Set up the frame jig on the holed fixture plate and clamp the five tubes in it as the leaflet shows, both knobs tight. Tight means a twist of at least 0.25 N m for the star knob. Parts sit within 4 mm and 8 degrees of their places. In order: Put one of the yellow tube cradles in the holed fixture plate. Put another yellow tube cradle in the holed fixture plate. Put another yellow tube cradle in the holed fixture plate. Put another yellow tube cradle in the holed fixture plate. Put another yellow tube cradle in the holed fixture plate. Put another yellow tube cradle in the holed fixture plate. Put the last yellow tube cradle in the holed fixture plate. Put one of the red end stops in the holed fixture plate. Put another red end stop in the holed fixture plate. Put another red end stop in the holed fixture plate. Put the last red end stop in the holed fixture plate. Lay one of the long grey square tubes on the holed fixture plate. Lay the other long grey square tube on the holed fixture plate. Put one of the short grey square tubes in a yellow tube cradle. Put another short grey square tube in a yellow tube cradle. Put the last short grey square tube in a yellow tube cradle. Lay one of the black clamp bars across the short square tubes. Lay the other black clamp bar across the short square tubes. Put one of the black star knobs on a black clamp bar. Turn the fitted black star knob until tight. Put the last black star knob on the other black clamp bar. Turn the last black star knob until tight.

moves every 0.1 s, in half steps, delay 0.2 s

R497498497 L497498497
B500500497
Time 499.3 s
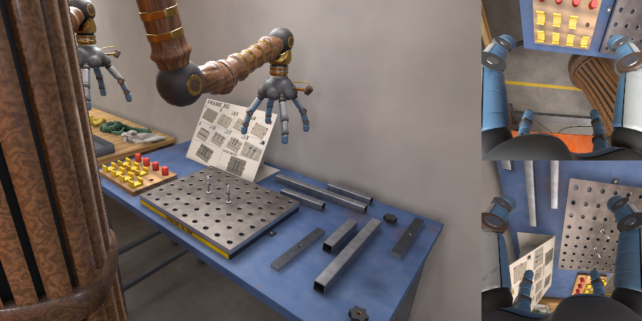C523 R532580516500600500401500484195t500390679i609500679m500609679r391500679e466528437 L374559533500600500599500516196t500610679i610500679m500390679r390500679e341522440

B501499490
R499498498 B501498480
B502497469
B503496460
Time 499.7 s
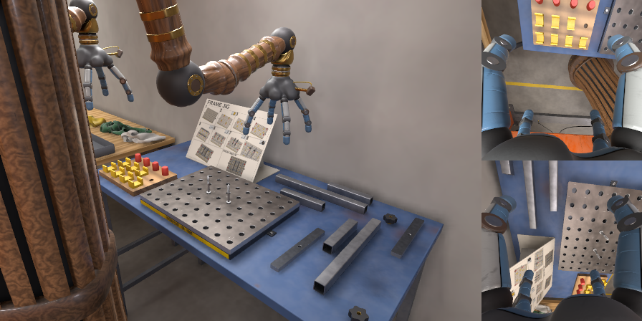C523 R535579513500600500401500486195t500390679i609500679m500609679r391500679e467528436 L377559534500600500599500514196t500610679i610500679m500390679r390500679e342522441

L501498498 B503496451
B503495443
B504494437
B504494432
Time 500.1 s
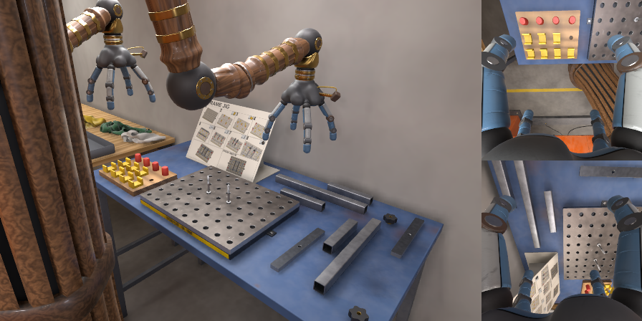C523 R553580494500600500400500500195t500390679i609500679m500609679r391500679e474528428 L399559536500600500600500500196t500610679i610500679m500390679r390500679e350522448

B504494427
B504493424
B505492423
B505493423
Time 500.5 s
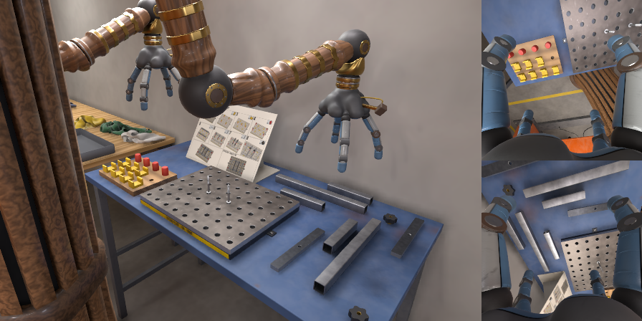C523 R574580459500600500402500521195t500390679i609500679m500609679r391500679e483528412 L433559533500600500598500479196t500610679i610500679m500390679r390500679e366522457

B504493423
B504493426
B504494431
B504494436
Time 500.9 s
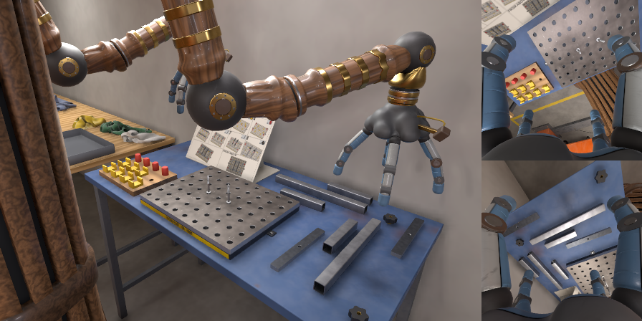C523 R589580416500600500410500544195t500390679i609500679m500609679r391500679e489528392 L470559522499600500590500456196t500610679i610500679m500390679r390500679e387522464

B504495442
B503496450
B502496458
B502497467
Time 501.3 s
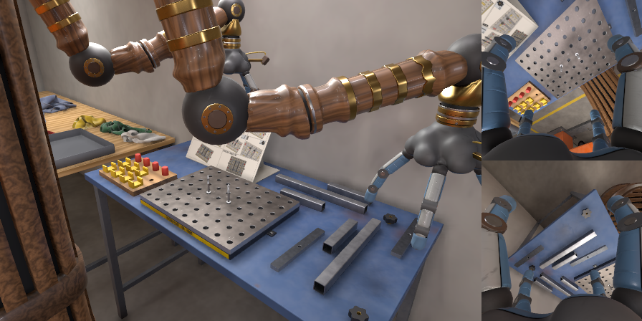C523 R593580380500600500420499560195t500390679i609500679m500609679r391500679e490528375 L496559506499600500580501440196t500610679i610500679m500390679r390500679e404522465

B502498477
B501499488
hold
hold
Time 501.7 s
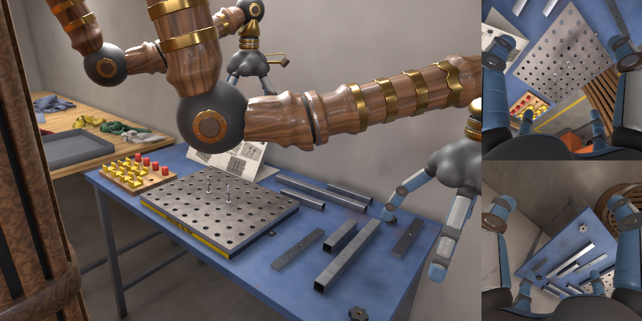C523 R593580362500600500426499567195t500390679i609500679m500609679r391500679e490528366 L508559497499600500574501433196t500610679i610500679m500390679r390500679e414522465

R497496519t500502500i498500500m500498500r502500500 L479504506500504500500t500498500i498500500m500502500r502500500
R498494540t500508500i492500500m500492500r508500500 L459510509500508500500t500492500i492500500m500508500r508500500
R496492565t500512500i488500500m500488500r512500500 L436518515500512500500t500488500i488500500m500512500r512500500
R495490586t500511500i489500500m500489500r511500500 L416526520500518500500t500489500i489500500m500511500r511500500
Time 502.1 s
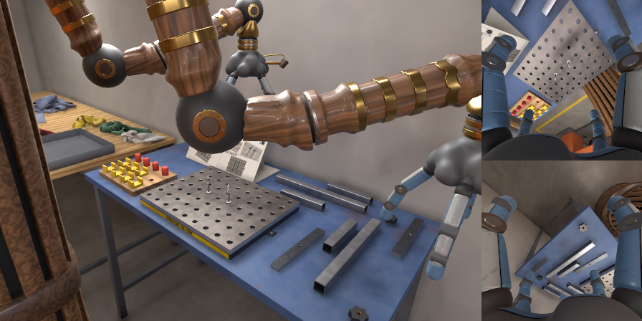C523 R592579365500600500426500567195t500392679i608500679m500608679r392500679e489528365 L505560498499600500572501431196t500608679i608500679m500392679r392500679e413523464

R494490599t500508500i489500500m500489500r511500500 L403530525500520500500t500492500i489500500m500511500r511500500
R494490605t500505500i489500500m500489500r511500500 L399532526500520500500t500495500i489500500m500511500r511500500
R495490607t500505500i489500500m500489500r511500500 L397532527500520500500t500495500i489500500m500511500r511500500
R496488606t500506500i489500500m500489500r511500500 L397532527501520502500t500494500i489500500m500511500r511500500
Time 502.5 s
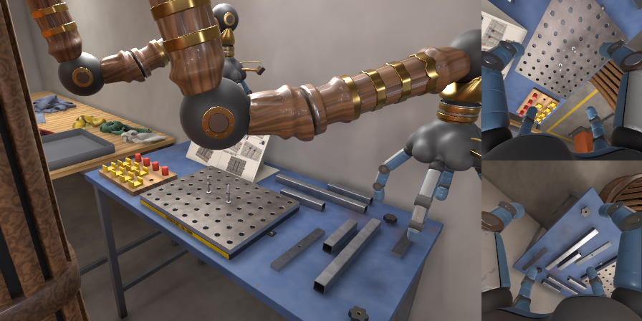C523 R592578385500600500426500567167t500406679i593500679m500593679r407500679e491528369 L487565503500600500562500422168t500594679i593500679m500407679r407500679e399527461

R499488599t500507500i489500500m500489500r511500500 L399532526501520502500t500493500i489500500m500511500r511500500
R498492589t500508500i489500500m500489500r511500500 L399532526500522500500t500492500i488500500m500511500r511500500
R497492569t500509500i489500500m500489500r511500500 L397532527500522500500t500491500i488500500m500512500r512500500
R496494547t500509500i489500500m500489500r511500500 L397532527501520502500t500491500i488500500m500512500r512500500
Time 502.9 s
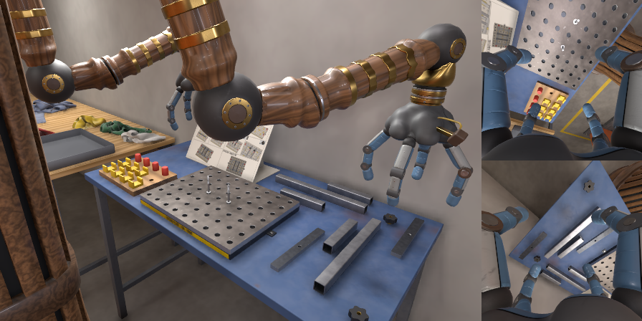C523 R592576408500600499426500567146t500413679i579500679m500579679r421500679e495526373 L464573509500600500549500413147t500587679i579500679m500421679r421500679e383531453

R495496522t500509500i488500500m500488500r512500500 L397530527501520502500t500491500i488500500m500512500r512500500
Rt500509500i488500500m500488500r512500500 L397532525501520502500t500491500i488500500m500512500r512500500
R498496499t500509500i488500500m500488500r512500500 L397532525502520499500t500491500i488500500m500512500r512500500
Rt500511500i487500500m500487500r513500500 L397532527502520499500t500489500i488500500m500512500r512500500
